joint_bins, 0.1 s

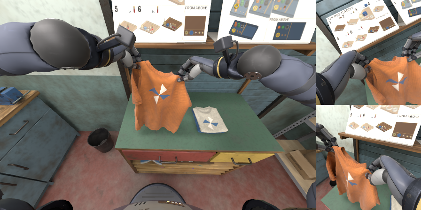R joints 90 60 -68 129 71 -55 78, 482 -85 1200, 11 60 -79, 96 13 23, 0, tips 15 47 121, 18 61 125, 4 58 125, -12 54 122, -27 55 109. L joints 123 49 -93 131 61 -67 92, 485 70 1247, 37 -32 -87, -91 8 -41, 0, tips 16 -52 119, 24 -59 126, 4 -57 125, -12 -51 122, -28 -53 109. Torso joints 721. Base. Head 0 47. Camera 130 0 1432, 68 0 -73, 0 -100 0

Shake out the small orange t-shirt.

121 130 128 122 142 139 116 0 128 128 128 128 128 128 128 128 128 128 128 128 128 128 128 128 126 128 127 129 128 126 0 128 128 128 128 128 128 128 128 128 128 128 128 128 128 128 128 128 128 128 128 128
